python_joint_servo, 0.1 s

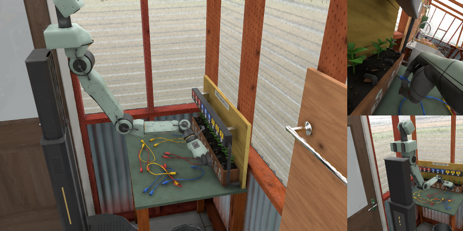R joints 7 21 69 -50 -68 96, 694 -230 66, 33 -20 -92, 3 -97 23, 0, tips 23 41 128, 25 67 131, 8 54 75, -13 52 67. Torso joints 785. Base. Camera 235 -1622 1121, 17 88 -45, 98 -20 -2
arm.servo_j([0.127, 0.361, 1.202, -0.870, -1.180, 1.676])
arm.gripper.move(0.000)
arm.move_thumb(0.023, 0.041, 0.128)
arm.move_index(0.025, 0.067, 0.131)
arm.move_middle(0.008, 0.054, 0.075)
arm.move_ring(-0.013, 0.052, 0.067)
torso.move(0.785)
base.move(0.000, 0.000, 0.000)

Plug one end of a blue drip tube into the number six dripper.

arm.servo_j([0.127, 0.368, 1.196, -0.869, -1.183, 1.673])
arm.move_thumb(0.024, 0.049, 0.124)
arm.move_index(0.027, 0.058, 0.125)
arm.move_middle(0.008, 0.055, 0.075)
